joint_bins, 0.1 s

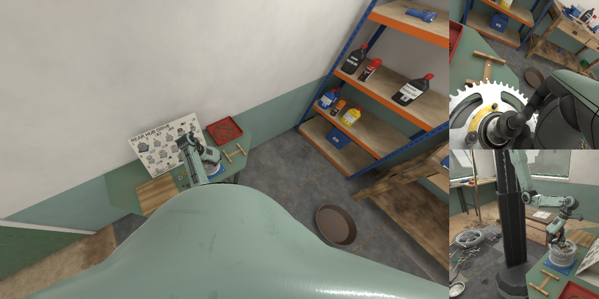R joints -19 14 87 -32 -110 102, 546 51 143, 0 8 -100, -2 -100 -8, 0, tips 22 41 129, 24 68 131, 8 53 76, -13 51 68. Torso joints 827. Base. Head -3 58. Camera 99 -3 992, 53 -3 -85, -5 -100 0

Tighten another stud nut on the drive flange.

128 122 138 126 137 106 3 128 128 128 127 129 128 128 128 128 128 128 128 128 128 128 128 128 128
